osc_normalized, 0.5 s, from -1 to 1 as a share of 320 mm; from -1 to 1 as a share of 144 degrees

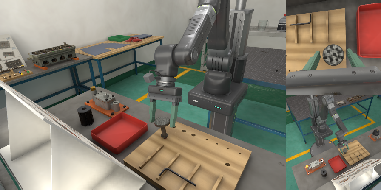R 634 21 85, 40 14 -90, 5 -99 -14, 72. Base. Camera 1056 329 465, -65 -60 -46, -65 76 -7

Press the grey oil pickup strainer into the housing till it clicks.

[0.000, 0.000, 0.000, 0.000, 0.001, 0.000, 0.19, 0.000, 0.000, 0.000]
